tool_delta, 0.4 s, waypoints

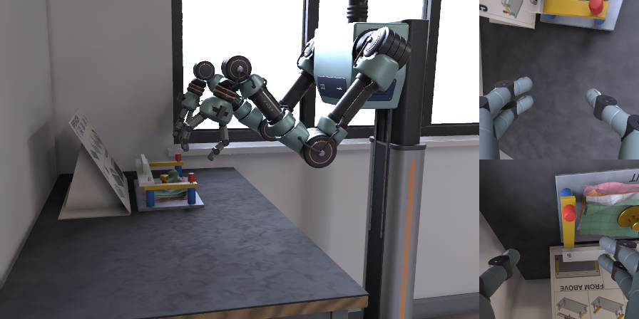R -217 250 1753, -40 91 -9, 21 0 -98, 90, tips 0 -54 146, 12 53 147, -12 53 147. L -105 233 1307, -41 91 -5, 85 40 34, 59, tips 0 39 146, 12 -38 146, -12 -38 147. Base. Camera 426, 0 19 98, 100 -1 0

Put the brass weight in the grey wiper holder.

R515457486500488500501t500500500i500500500m500500500 L500499501500500501501t500500500i500500500m500500500 B501500500
